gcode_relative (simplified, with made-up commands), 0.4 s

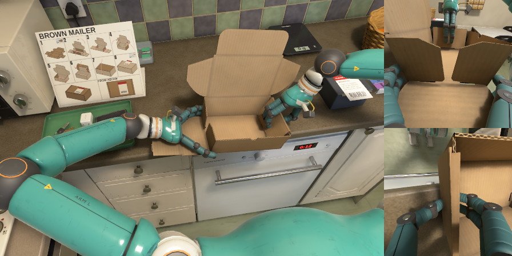R 457 -112 983, -2 44 -90, -3 90 44, 19, tips 0 -15 143, 12 22 145, -12 21 145. L 449 103 999, 3 -94 -35, -100 -4 0, 126, tips 0 88 137, 12 -88 138, -12 -87 138. Base. Camera -15 184 1617, 62 -5 -79, -14 -99 -5

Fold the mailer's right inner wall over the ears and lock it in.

T1 G91 G1 X-0.4 Y0.3 Z0.2 A-2.3 B0.3 C-0.1 S4.0
T2 G91 G1 X0.0 Y0.0 Z0.0 A0.0 B0.0 C0.0 S125.6
